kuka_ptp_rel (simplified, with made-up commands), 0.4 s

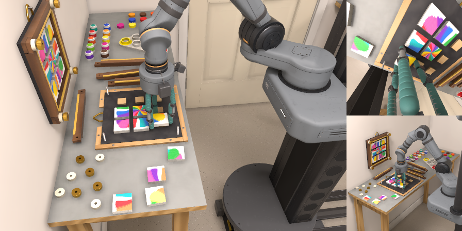R joints 38 -52 30 116 -10 40 -71, 507 -13 40, 0 0 -100, 96 -27 0, 59. Torso joints 700. Camera 544 667 700, -9 -72 -69, -99 12 0

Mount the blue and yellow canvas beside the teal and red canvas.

PTP_REL {A1 0.03, A2 0.09, A3 0.34, A4 -0.04, A5 0.20, A6 -0.21, A7 -0.40}
GRIP(51.0)
